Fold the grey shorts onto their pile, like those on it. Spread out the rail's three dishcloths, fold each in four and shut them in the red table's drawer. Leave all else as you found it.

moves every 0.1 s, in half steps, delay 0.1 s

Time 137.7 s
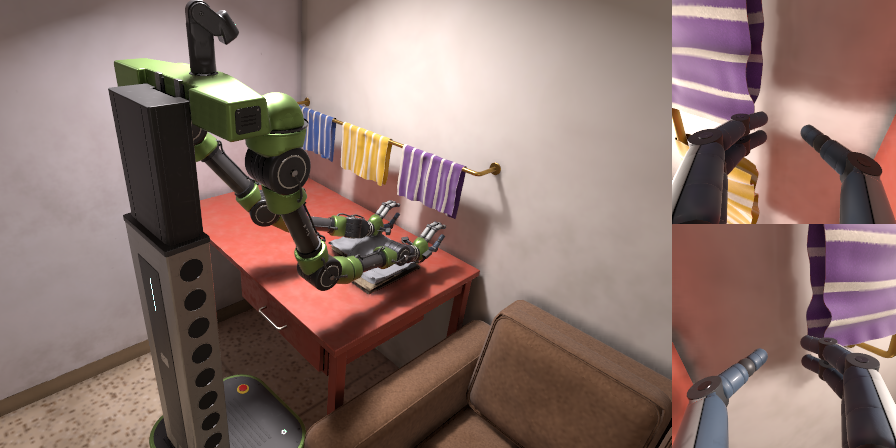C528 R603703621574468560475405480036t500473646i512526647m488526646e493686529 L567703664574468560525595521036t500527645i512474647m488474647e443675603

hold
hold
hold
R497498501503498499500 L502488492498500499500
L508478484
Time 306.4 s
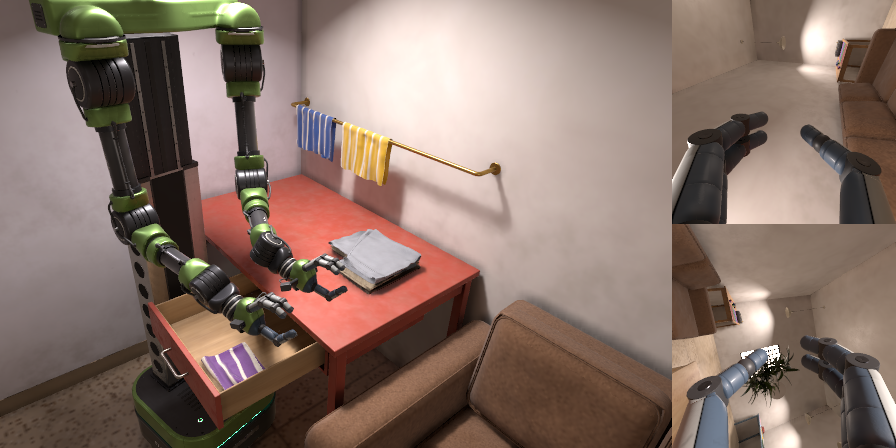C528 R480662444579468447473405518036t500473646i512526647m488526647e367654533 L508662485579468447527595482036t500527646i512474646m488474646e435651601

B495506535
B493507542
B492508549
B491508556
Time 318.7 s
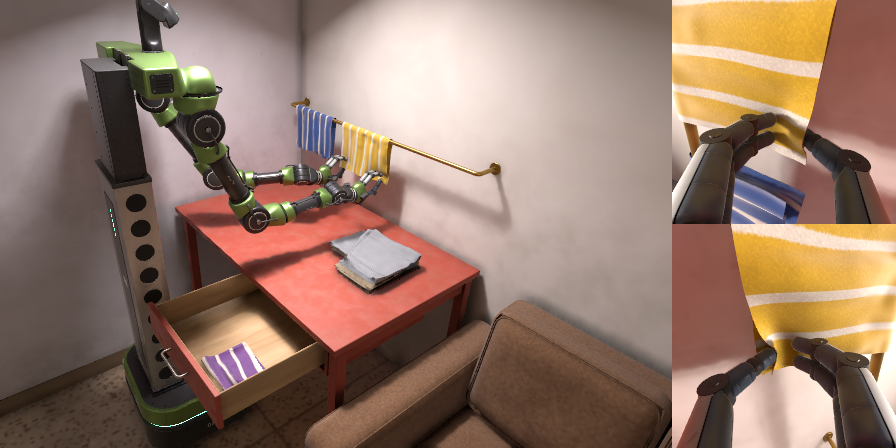C528 R550682695573468560475405479018t500482645i512517646m488517647e432687611 L515682737573468560525595520018t500518645i512483647m488483647e384681687

R497508498 Lt500495500i500505500m500505500
R495512497 L499494502t500495500i500505500m500505500
R495514497 Lt500495500i500505500m500505500
R494514498 Lt500495500i500505500m500505500
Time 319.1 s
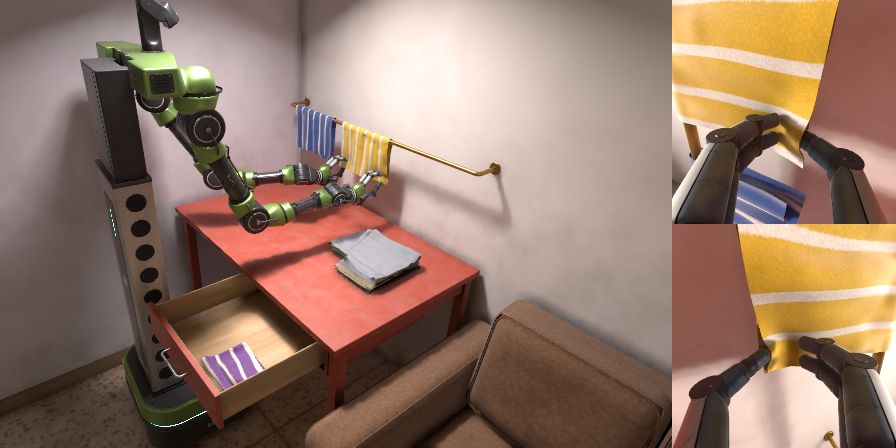C528 R550684695573468560475405479031t500475645i512523646m488523647e431687611 L515682737573468560525595520007t500512645i512488647m488488647e384681688

R494514498 Lt500495500i500505500m500505500
R494514498 Lt500495500i500505500m500505500
R495510497 L497498498t500494500i500506500m500506500
R497506498 L493498496t500493499i500507499m500507499
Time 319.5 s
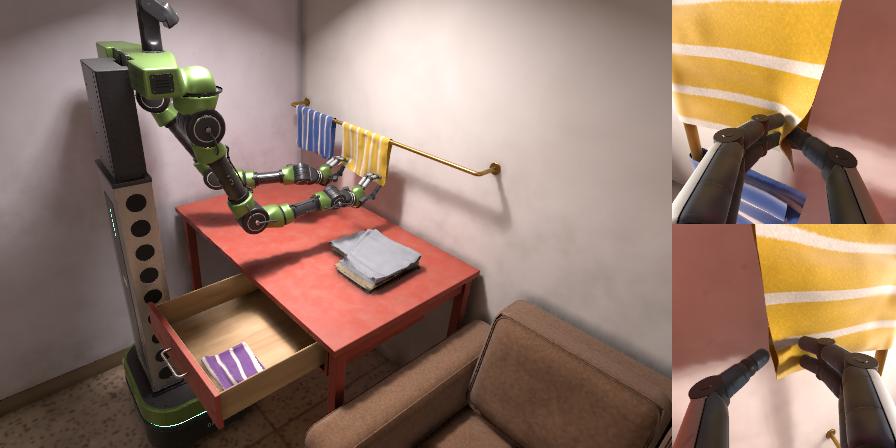C528 R549687694573468560475405479031t500475645i512524646m488524647e431688610 L515682737573468560525595520000t500508646i512493648m488493648e384681688

L488498492t500492496i500507497m500507497
L483496489t500482491i500515493m500515493
L481496485t500474485i500522489m500522489
L481496485t500472483i500523488m500523488
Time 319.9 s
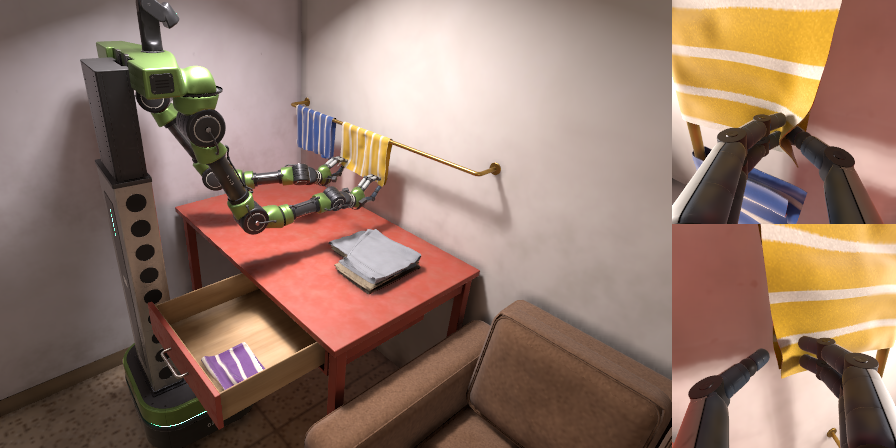C528 R549688694573468560475405479031t500475645i512524646m488524647e431688610 L513682736573468560525595520000t500507647i512494648m488494648e382683687

L481496485
L480498487
L483496489
L487498491
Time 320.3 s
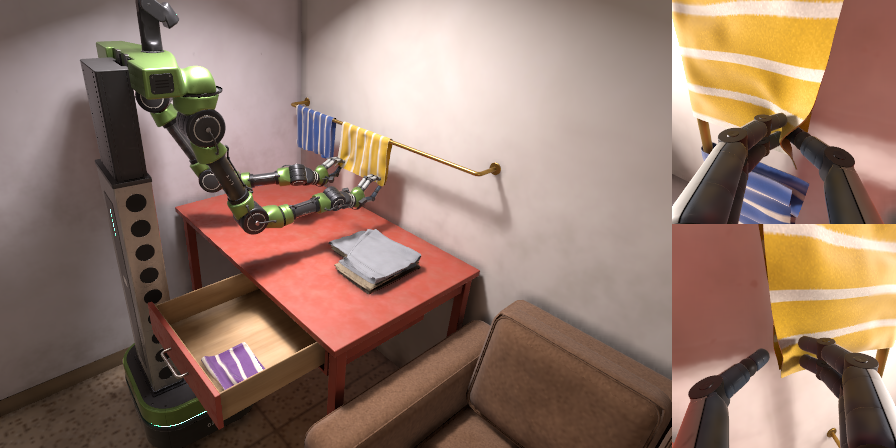C528 R549688694573468560475405479031t500475645i512524646m488524647e431688610 L511681733573468560525595520000t500507647i512495648m488495648e380684686

hold
hold
hold
hold
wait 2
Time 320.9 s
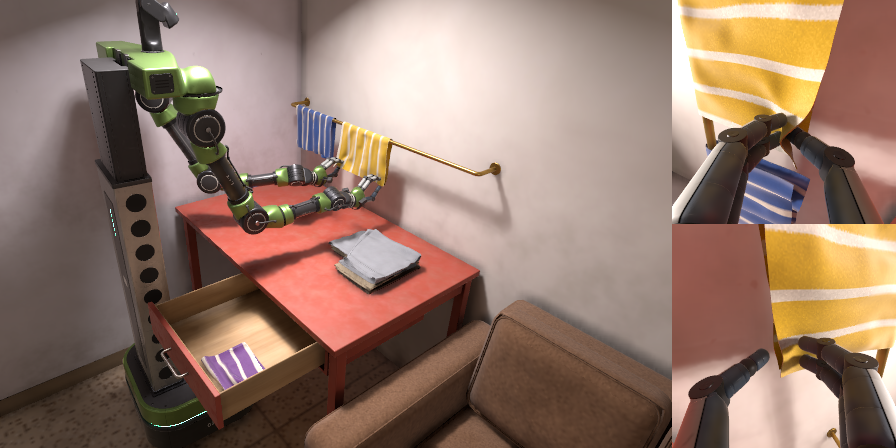C528 R549688694573468560475405479031t500475645i512524646m488524647e431688610 L510681732573468560525595520000t500507647i512495648m488495648e378685685

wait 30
R497502501507498493500
R498506503512498484500
R499506502517500477500
R501500503517500477500
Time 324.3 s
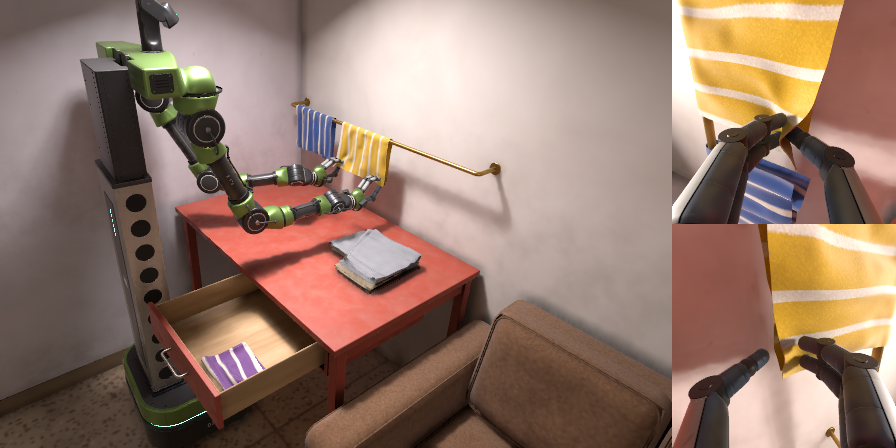C528 R549689694570461559470408475032t500475645i512524646m488524647e431687611 L509681732573468560525595520000t500507647i512495648m488495648e378685685

R501494498511502486500
R501488498
R498482499
R497478501
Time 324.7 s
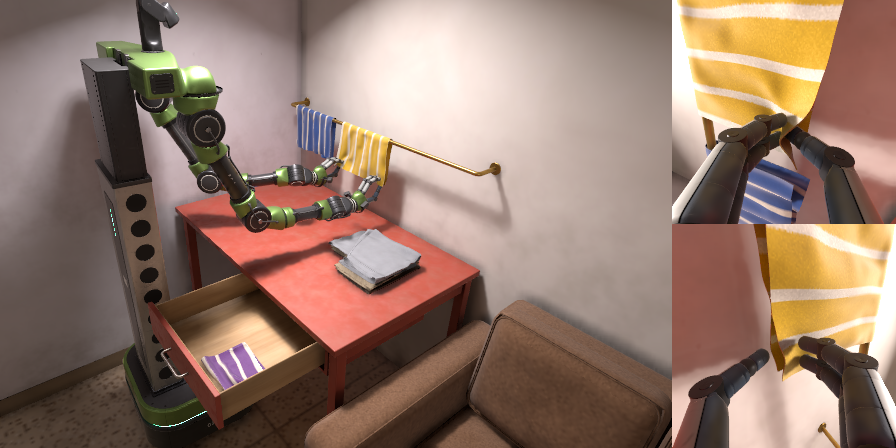C528 R549688694567452556463412469032t500475645i512524646m488524647e433686612 L510681732573468560525595520000t500507647i512495648m488495648e378685685

R497478501
R497478501i500501500m500499500
R497480501t500504499i500498500m500497499
R497480501t500509498i500494499m500493498
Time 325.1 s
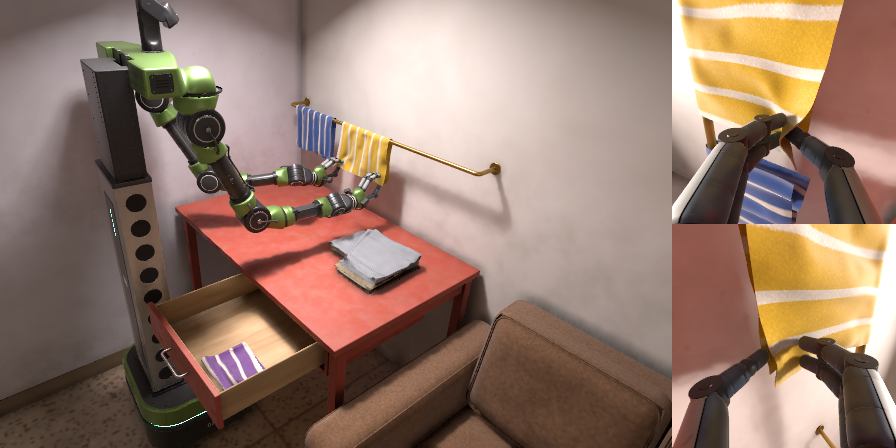C528 R549684694567452556463412469031t500475645i512524646m488523647e432687612 L510681732573468560525595520000t500507647i512495648m488495648e378685685

R497482501t500516495i500487497m500487496
R499486502501500498500t500521491i500483494m500482494
Rt500495502i500501501m500503501
Rt500496503i500502502m500503502
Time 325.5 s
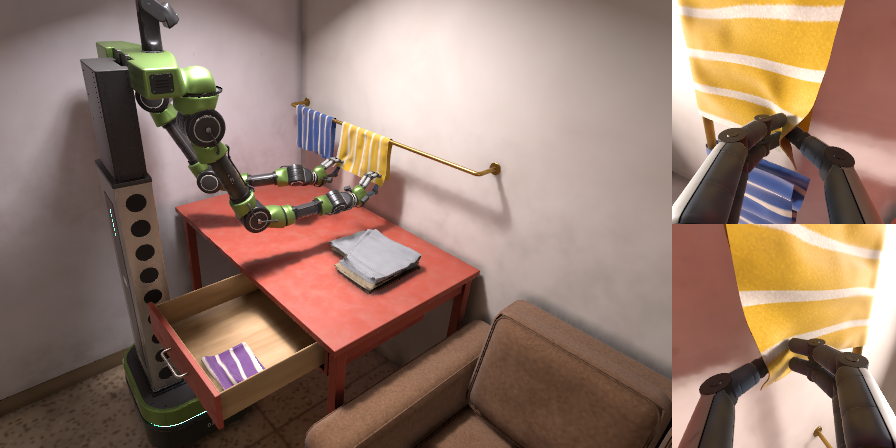C528 R550682695567451556462413469000t500493640i512511643m488509643e433687612 L509681732573468560525595520000t500507647i512495648m488495648e378685685

R497496501t500499502i500500501m500501501
Rt500495502i500504502m500504502
Rt500498501i500500501m500501501
Rt500500501i500499501m500500501
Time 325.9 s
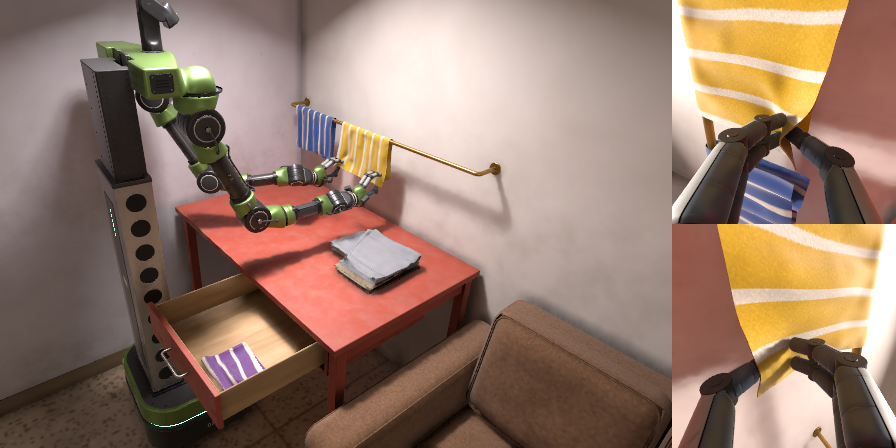C528 R550681695567451556462413469012t500486644i512515645m488515645e433687612 L510681732573468560525595520000t500507647i512495648m488495648e378685685

R498496499t500506499i500495499m500495499
Rt500508497i500494498m500494498
Rt500504499m500496499
R496498500t500501500i500499500
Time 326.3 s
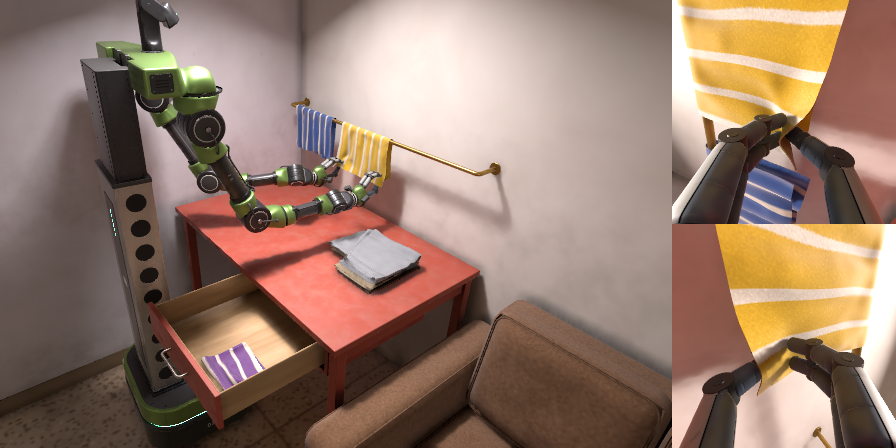C528 R550681695567451556462413469003t500491642i512511645m488511645e433687612 L510681732573468560525595520000t500507647i512495648m488495648e378685685

Rt500497502i500501501m500501501
Ri500502501
Rt500497501m500502501
Rt500498501i500501501
Ri500501501
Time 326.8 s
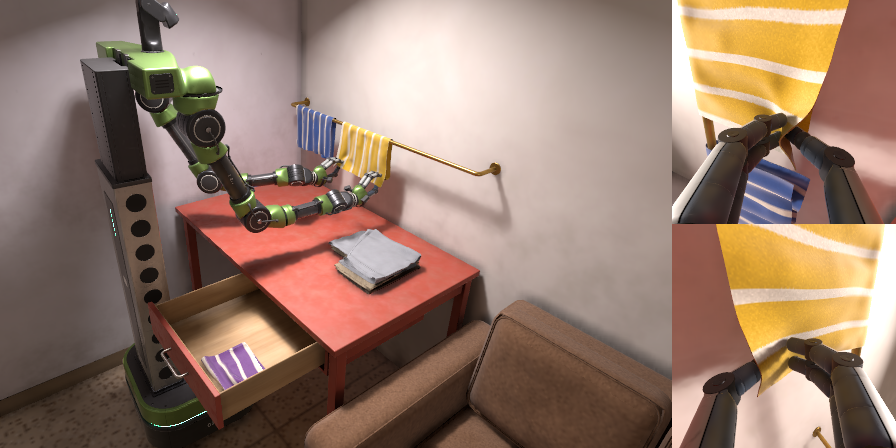C528 R550681695567451556462413469006t500489644i512511645m488511645e432687612 L510681732573468560525595520000t500507647i512495648m488495648e378685685

Rt500499501i500501501m500501501
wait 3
Rt500502499i500498499m500498499
Rt500510496i500492497m500492497
Rt500517491i500486494m500486494
Rt500520489i500484493m500484493
Ri500487494m500487494
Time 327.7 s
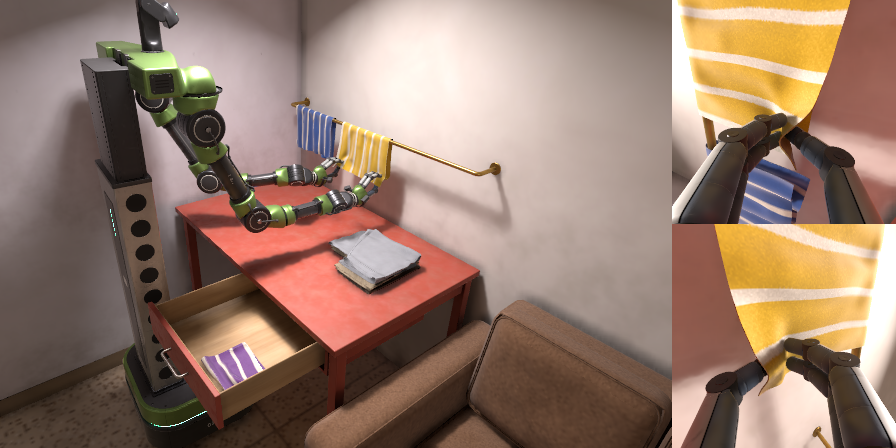C528 R550681695567451556462413469000t500495641i512506644m488506644e432687612 L510681732573468560525595520000t500507647i512495648m488495648e378685685

R497500501
Rt500514493
hold
R497498498
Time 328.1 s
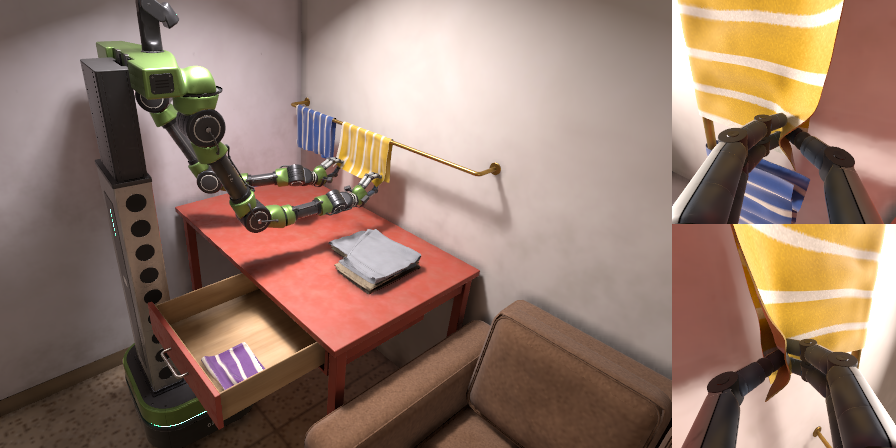C528 R550682695567451556462413469000t500496641i512505644m488506644e432687612 L510681732573468560525595520000t500507647i512495648m488495648e378685685

R493496496499500502500 L497496498
R487494491498500503500 L495494497
R479488484497500505500 L490488494
R472484477494500506500 L485484493
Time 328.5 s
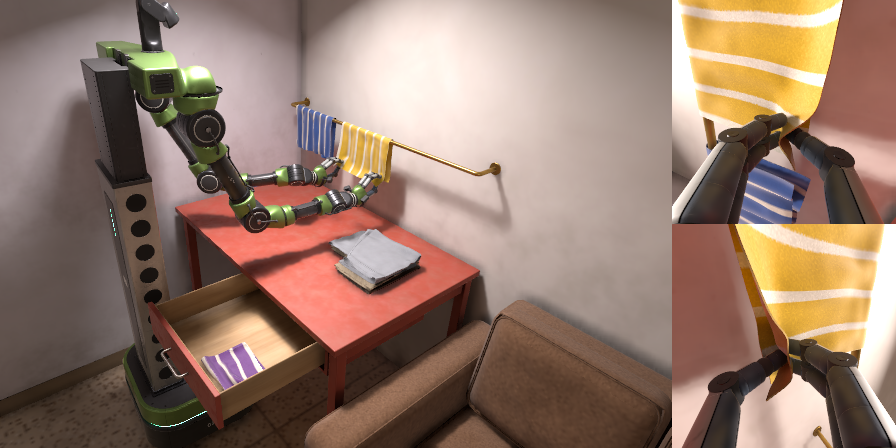C528 R549681694568452556463412469000t500496641i512506644m488506644e432687611 L509681732573468560525595520000t500507647i512495648m488495648e378685685

R464474470492500509500 L481478488
R458470466492500509500 L476474485
R454464464492500509500 L472468480
R453462463494500506500 L467462477
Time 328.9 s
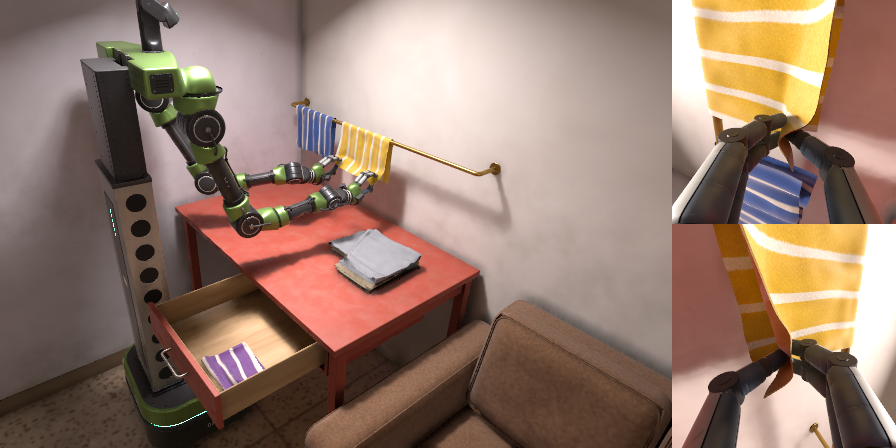C528 R544678689570458558468409473000t500496641i512505644m488506644e425690607 L507678730573468560525595520000t500507647i512495648m488495648e376686685

R454456461497500505500 L463458472
R454454461498500503500 L458454469
R455450462498500503500 L455450466
R456448465496500502500 L454448464
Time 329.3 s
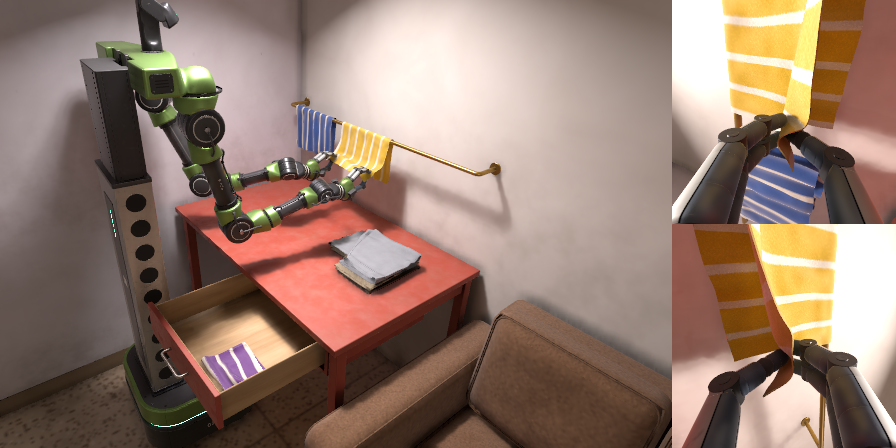C528 R535670682572463559472407476000t500496641i512505644m488506644e416693601 L500670725573468560524595520000t500507647i512495648m488495648e369689682

R459444467496500502500 L456446465
R463442469497500505500 L458444469
R467442474 L465442473
R472442477498500503500 L469442478
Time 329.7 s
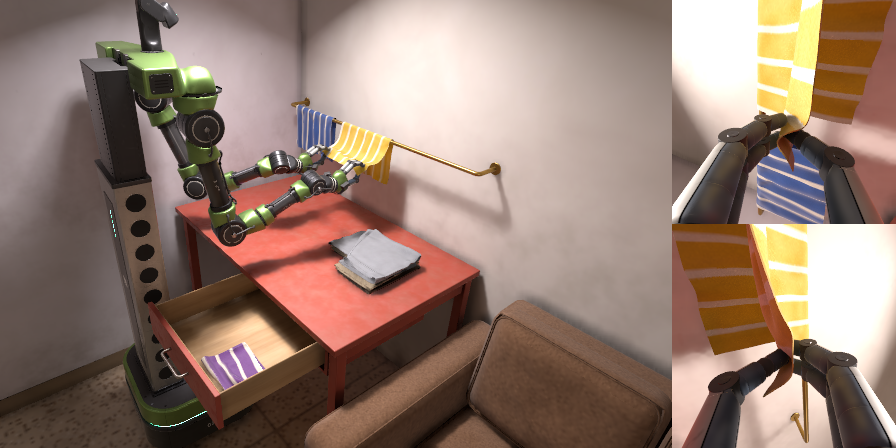C528 R529662676572466560474406478000t500496641i512505644m488506644e413694599 L493662719573468560524595520000t500507647i512495648m488495648e366690681

R476440482 L476440482
R481436485m500487495 L478438486
R483434486 L480434487
R483432486 L481432488
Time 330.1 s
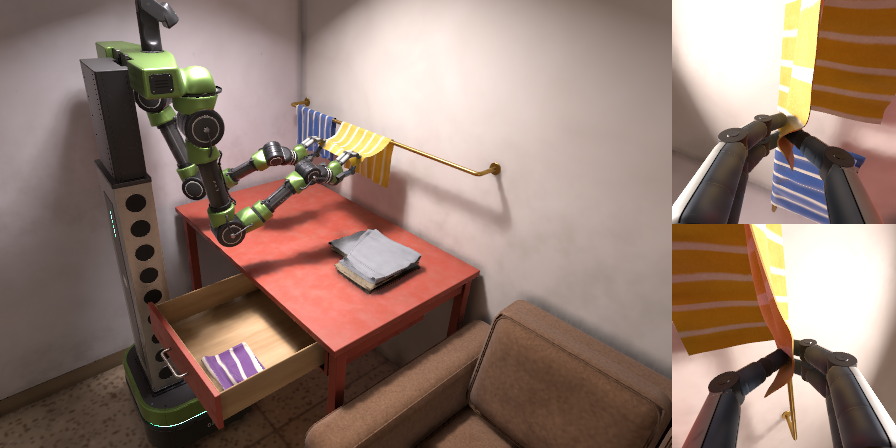C528 R524652673573468560475405479000t500496641i512505644m488506644e413694598 L489651716573468560525595520000t500507647i512495648m488495648e366690680

R484430488t500514492i500488494 L483430489
R486428489 L485428490
R489428491 L488428492
R490428494 L490430494
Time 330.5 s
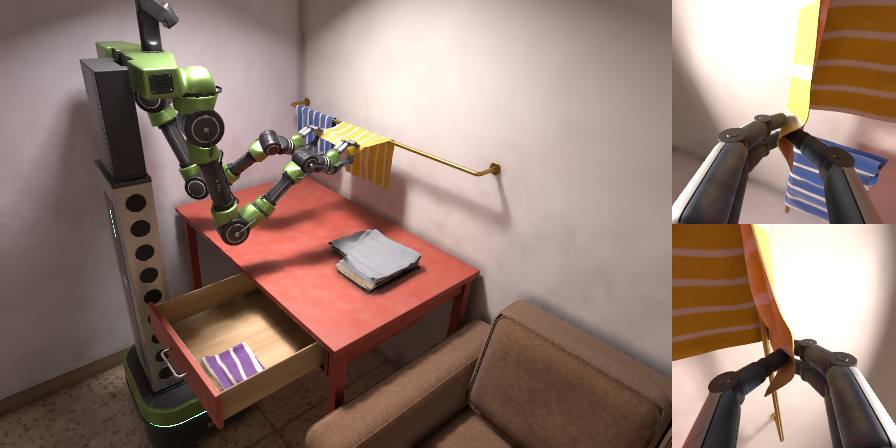C528 R522640671573468560475405479000t500496641i512505644m488505644e417693600 L486639714573468560525595520000t500507647i512495648m488495648e369689679

R492428497 L492430497
R494430498 L494430498
R496430500 L497430501
R497428501 L497428501
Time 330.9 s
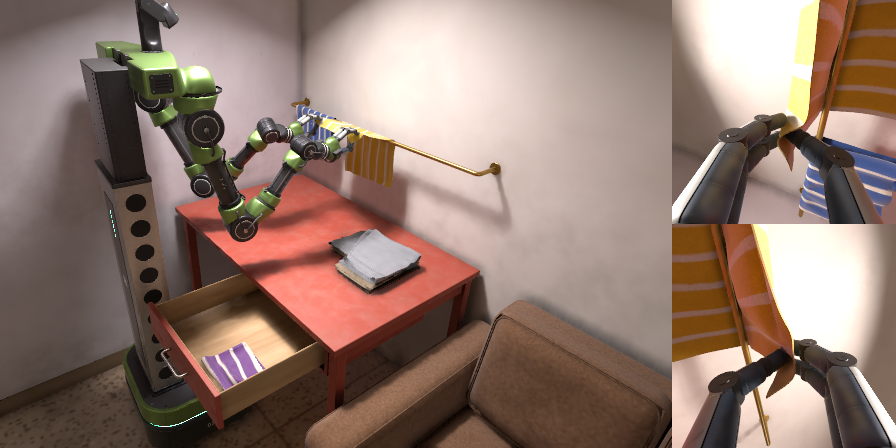C528 R521628670573468560475405479000t500496641i512505644m488505644e424691604 L485627713573468560524595520000t500507647i512495648m488495648e376686679

R499428502 L497428501
R499428502 L497430501
R499430502 L499430502
R499432502 L501432503
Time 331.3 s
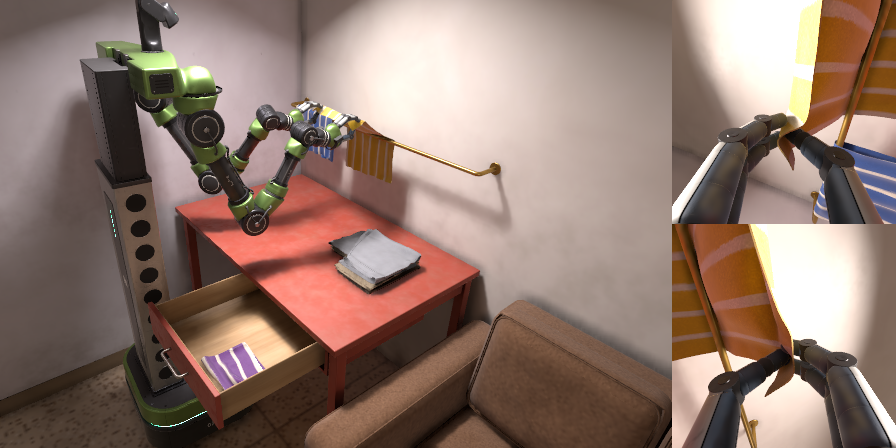C528 R521615670573468560475405479000t500496641i512505644m488505644e433687609 L485615713573468560525595520000t500507647i512495648m488495648e384681678

R499438502 L500438504
R501448503 L500448504
R499460502 L498462503
R499472502 L499472502
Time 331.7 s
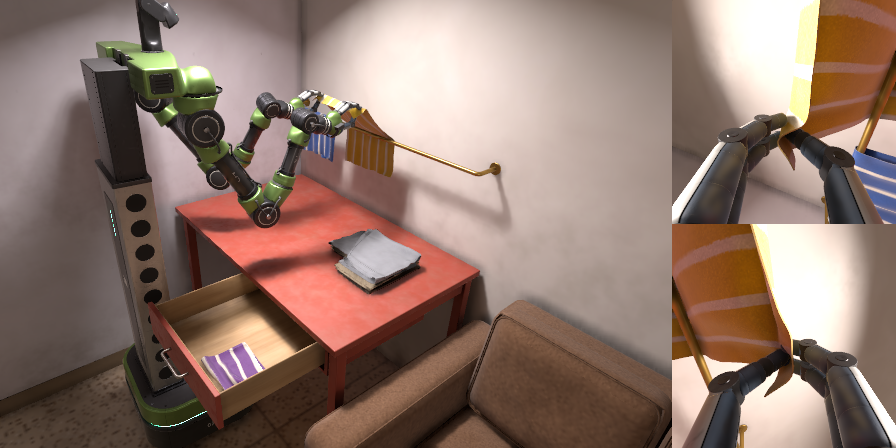C528 R522604670573468560475405479000t500496641i512505644m488505644e442682614 L486604714573468560525595520000t500507647i512495648m488495648e392676678

R497484501
hold
hold
hold
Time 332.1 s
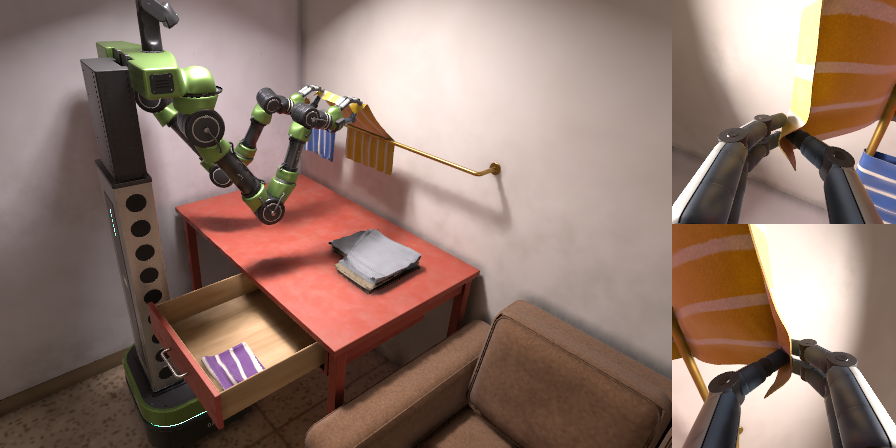C528 R522601670573468560475405479000t500496641i512505644m488505644e445680615 L486601714573468560525595520000t500507647i512495648m488495648e394674678

hold
hold
R496496502 L496496500
R496486502e500488500 L496486500e499490502
